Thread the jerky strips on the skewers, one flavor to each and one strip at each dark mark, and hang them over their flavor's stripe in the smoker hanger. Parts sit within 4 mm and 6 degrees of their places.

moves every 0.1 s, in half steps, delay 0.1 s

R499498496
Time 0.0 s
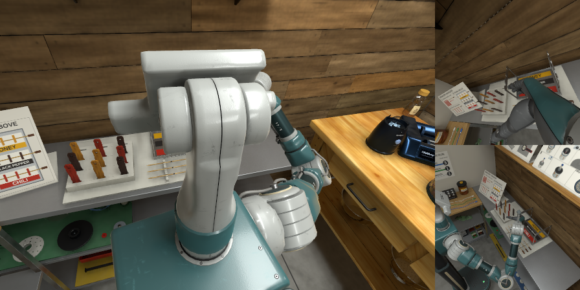C542 R491601408415541468480531593096t515488623i521606624m504606625r487607622l472604602e588631368

Rm500498500
Ri498500500m500481499r500489501l500498501
Ri496500500m500456485r500458494l502476507
Ri495500500m502445462r502437467l506446496
Rm502460457r503451448l507440468
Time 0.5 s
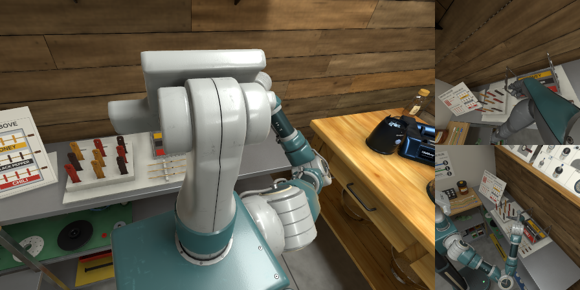C542 R491601408414541468480531593091t515488623i519605624m504583622r487589622l472597606e588631367

Ri498500500m502484470l505463455
Rm501496488l501490466
Rm500499494l500500486
Ri500499500m500500495r500500495l500501494
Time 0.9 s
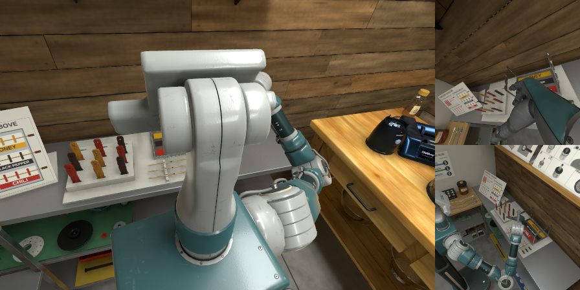C542 R491601408414541468480531593071t515488623i515605624m506544579r490540571l479538566e588631367

Rt500506501i500494501
R497496497t500511501i500489501
Rt500512501i500486498
Rt500511499i500486492
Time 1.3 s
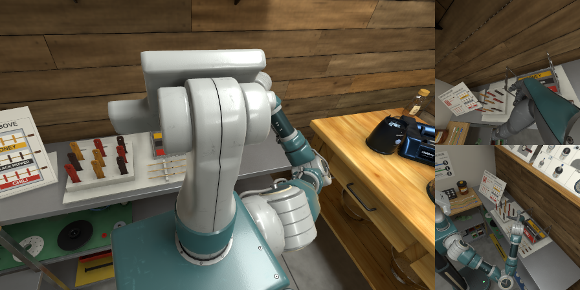C542 R491601408414541468480531593062t515494624i515598625m506544574r490540566l479539560e588631368

R500498498t500511493i500486484
Rt500513485i500489486
Rt500510484i501490491
Rt501509489i502490497
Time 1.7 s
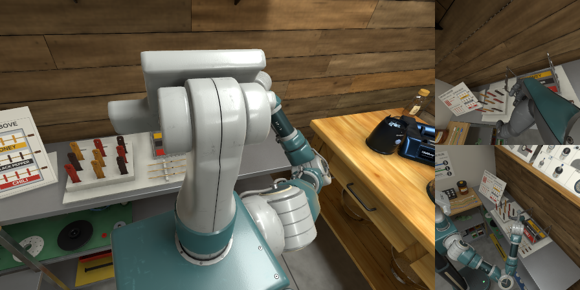C542 R491600408414541468480531593035t516511617i516578610m506544574r490540566l479539560e588631368

Rt501511495i501494499
R497498495t501510498i500495500
Rt500504500i500499500
R499498494t500502499i501494498m500500499r500501498l500500498
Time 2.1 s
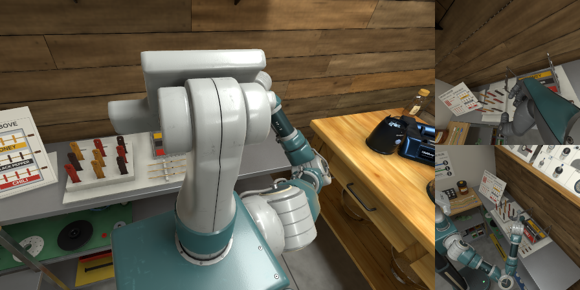C542 R491600408414541468480531593018t517523606i517569607m506544574r490540566l479539560e588631368

Rt500496500i500498500m500500501r500501500l501500500
R499498496t501502500i500498501m500500501
Rt501503500r500500501l500500501
hold
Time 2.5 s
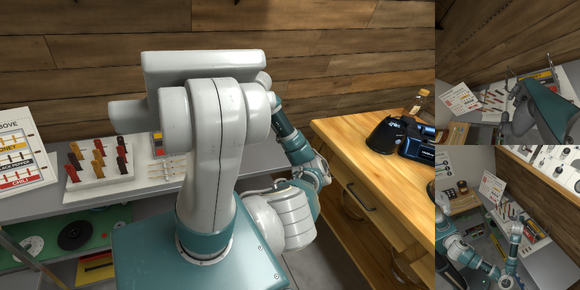C542 R491600408414541468480531593016t517523606i517566607m506544574r490541566l479539560e588631368

R497494497t500505499i501494498m500500499r500500499l500500499
R499480496t500511496i502488494m500500497r500500497l500500497e501484498
R499464496t500500501i500501500m500500501r500499500l501500500e501466498
R499448496m500500501l500500501e502452500
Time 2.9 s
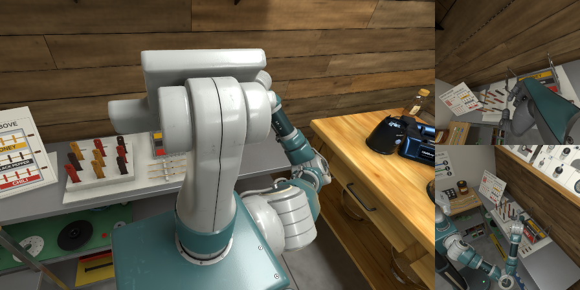C542 R491599408414541468480531593005t517531605i518560606m506543573r490541565l479539559e588629368

R497446497r500500502e499450504
R498448499e500454502
R500454498e502456500
R499458496e501460498
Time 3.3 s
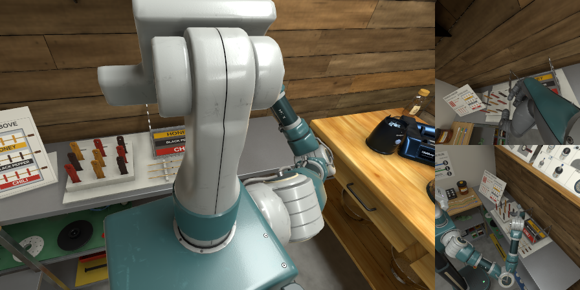C542 R491588408414541468480531593011t517528607i518565607m506543574r490540566l479539560e587619369

R499462496e503462495
R499472496e504468491
Re504482493
hold
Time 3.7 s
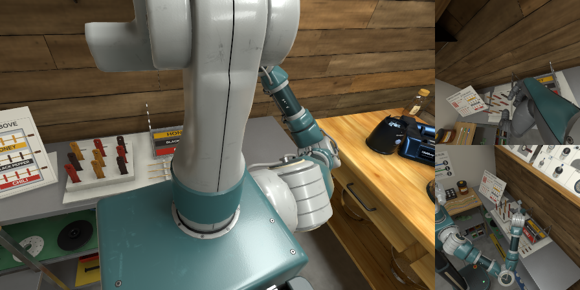C542 R491581408415541468480531593011t517528607i518565608m506543574r490540566l478539560e588611368

hold
hold
R497496497
B500499501
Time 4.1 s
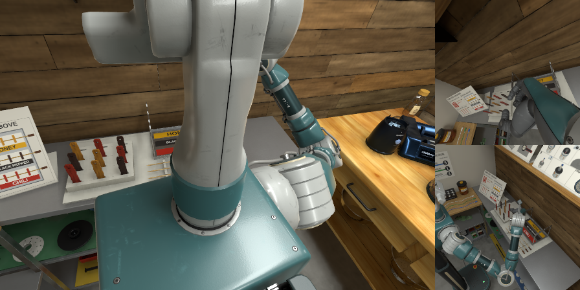C542 R491581408415541468480531593011t517528607i518565608m506543574r490540566l479539560e588611368

B499496506
B498490515
B497482525
B497475535
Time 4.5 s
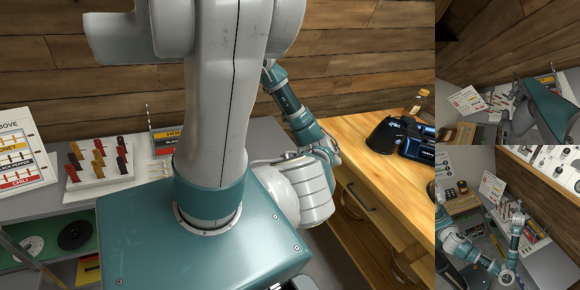C542 R490580408415541467479531593011t517528607i518565608m506543574r490540566l479539560e588611369

B496469543
B496463551
B495458558
B495454564
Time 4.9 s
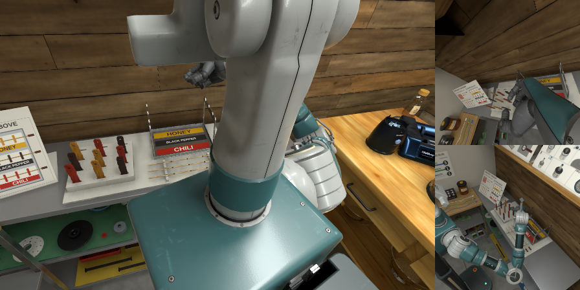C542 R487580408419541457468531590011t517528607i518565608m506543574r490540566l479539560e588611381

B495452568
B495449571
B495448573
B494447574
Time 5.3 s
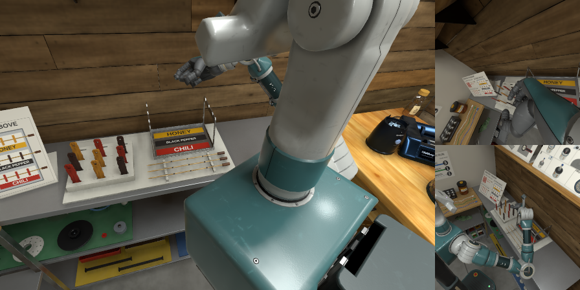C542 R480580408429541443452531582011t517528607i518565608m506543574r490540566l479539560e585611401

B495448573
B495449571
B495452567
B495455563
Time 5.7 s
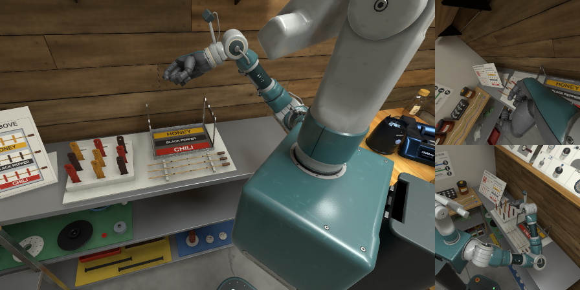C542 R474580406442541429436531570011t517528607i518565608m506543574r490540566l479539560e577611421

B495459557
B495464551
B496470542
B497476534
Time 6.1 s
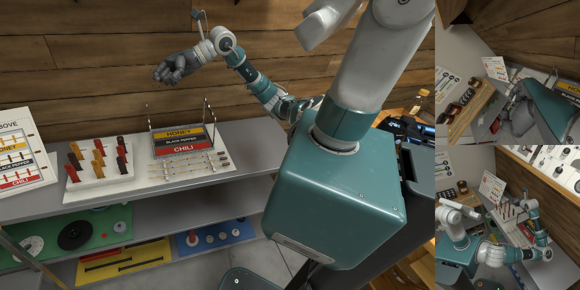C542 R469580404455541421425531558011t517528607i518565608m506543574r490540566l478539560e569611436

B498483524
B498490515
hold
hold
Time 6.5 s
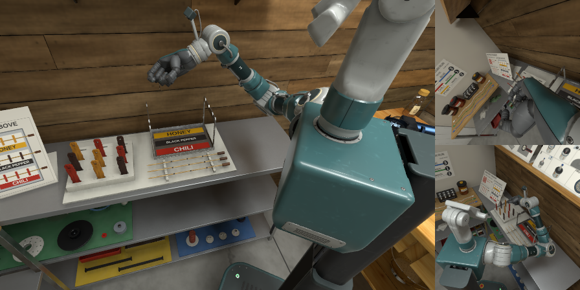C542 R467580403461541417421531553011t517528607i518565608m506543574r490540566l478539560e564611442

hold
hold
hold
hold
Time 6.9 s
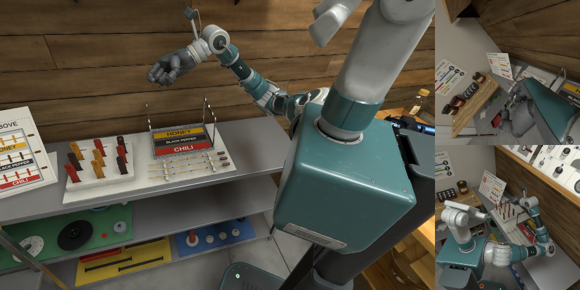C542 R467580402461541417421531553011t517528607i518565608m506543574r490540566l478539560e564611442

R501498494498500500500
R499494486494500499500
R497490478487500499500e502498501
R495488470479500499500e505494503
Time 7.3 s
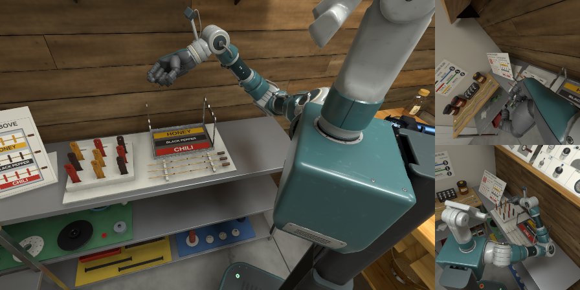C542 R467580402461539417421532552011t517528607i518565608m506543574r490540566l478539560e564611442

R495484464473498498500e505496503
R494482456465498498500e500498502
R492476450458498496500e500496502
R491474447451498491500e500496502
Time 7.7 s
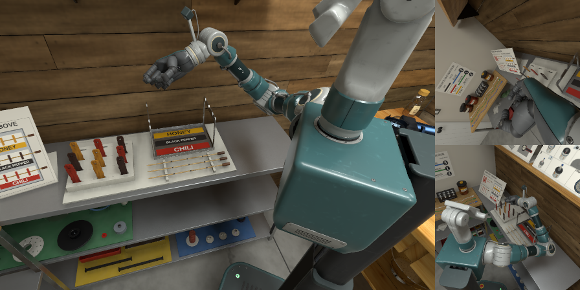C542 R465576395462524410421542544011t518528607i518565608m506543574r490540566l479539560e564610442

R493470446444498489500e500494502
R493468446437498484500e503494503
R494466448429498478500e501492504
R494466450423498471500e501492504
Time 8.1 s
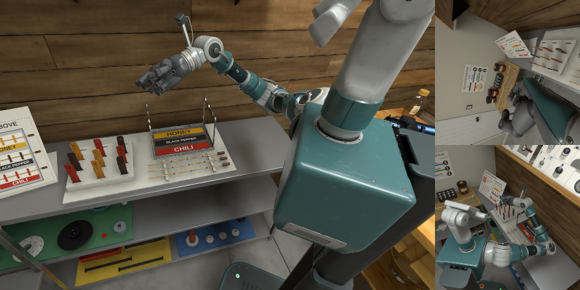C542 R463569384464490407424561523011t517528607i518565608m506543574r490540566l479539560e563609443

R492468457416496467500e501494504
R489470464411496462500e501492504
R486476475407496455500e501492504
R482484484403494447500e501492504
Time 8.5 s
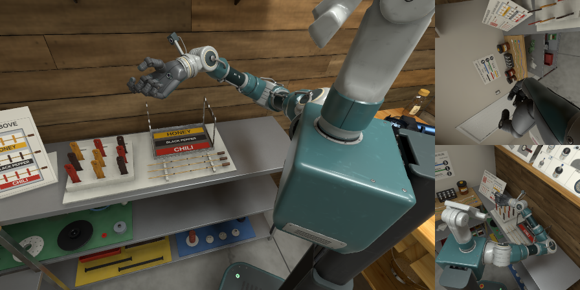C542 R461561377458448425441578480011t517528607i518565608m506543574r490540566l479539560e563607444

R478494493398494442500e500492502
R472508503395496439500e500492502
R469522509392496436500
R467540516391498432500
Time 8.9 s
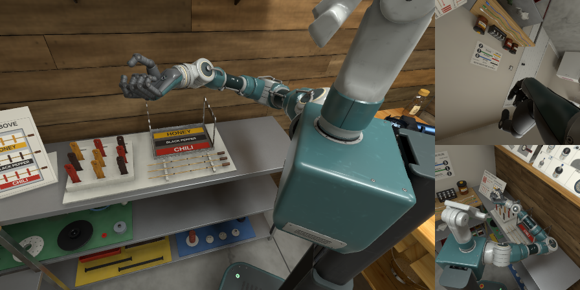C542 R455559377434431470471560426011t517528607i518565608m506543574r490540566l479539560e563604445

R466556523388500430500
R468574528386504429500e503492503
R472592529386510429500e503492503
R481604533387516433500e503488503
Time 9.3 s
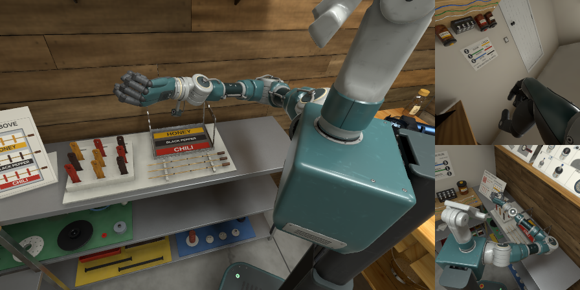C542 R447572384407466515485497401011t518528607i518565608m506543574r490540566l479539560e562602445

R492618533389522434500e505490505
R503626536392530438500e505490505
R515632536397538441500e505490505
R529636536404544445500e505488505
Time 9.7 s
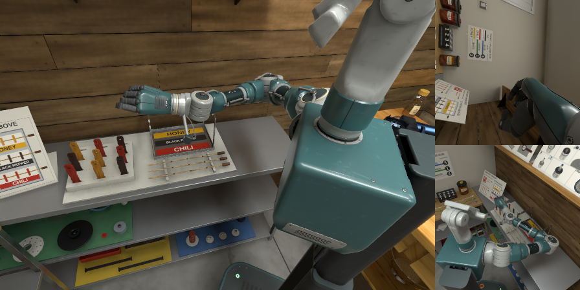C542 R445598392410531531457440433011t517528607i518565608m506543574r490540566l478539560e563600446

R544634537412552449500e505488505
R556630538421558453500e505488505
R566622535430562457500e503488503
R576612533439564461500e503490503
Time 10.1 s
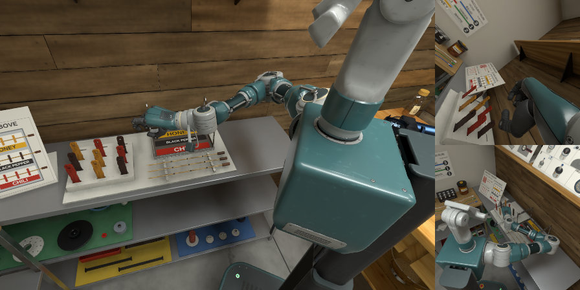C542 R456631401444580520419442505011t517528607i518565608m506543574r490540566l479539560e564598447

R582602534448566465500e503490503
R589590534459566469500e503490503
R590578532469564473500e503490503
R589566528477560475500e503492503
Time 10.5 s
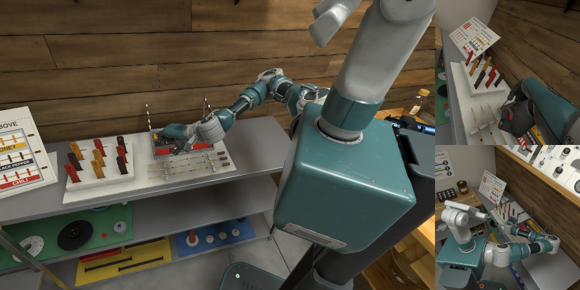C542 R472650407468594510422468553011t517528607i518565608m506543574r490540566l479539560e565597447

R585554527485554479500e502492501
R580542524491550482500e502496501
R573534521494544485500e504496501
R564524517499538486500e503494503
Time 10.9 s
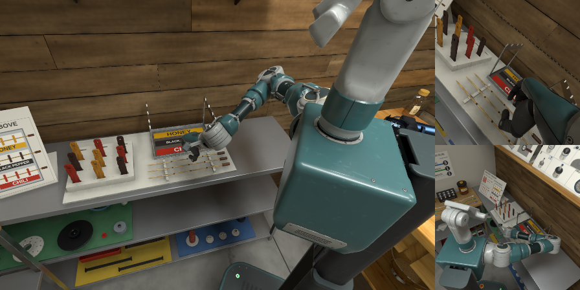C542 R490662413486599506446487583011t517528607i518565608m506543574r490540566l479539560e566595448

R555516515502532489500e500494502
R544512510502526491500e500496502
R532508507501518494500e502496501
R521504503501512496500
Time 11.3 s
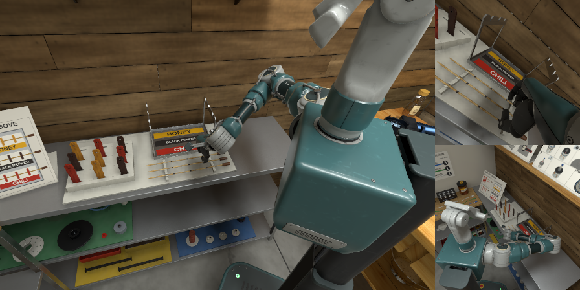C542 R503666417495600508466491594011t517528607i518565608m506543574r490540566l479539560e566595448

R513502501
hold
hold
hold
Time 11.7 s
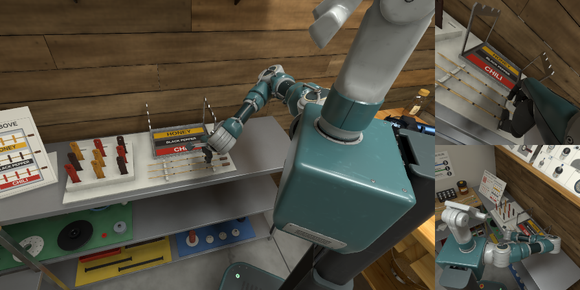C542 R506667418497600508471491595011t517528607i518565608m506543574r490540566l479539560e566595448

R499508496
R501520496
R501538494500500498500
R501552494
R500558492
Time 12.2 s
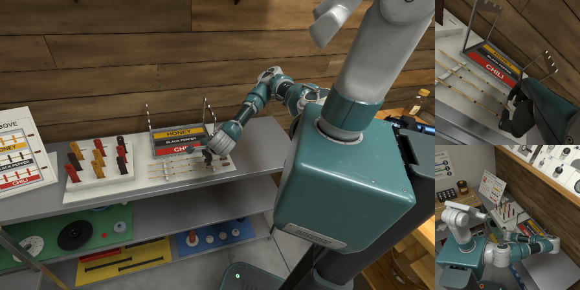C542 R506671417498600508471491595011t517528607i518565608m506543574r490540566l479539560e565597447

R501554494
R501544494e488516493
R501532496
R501518498
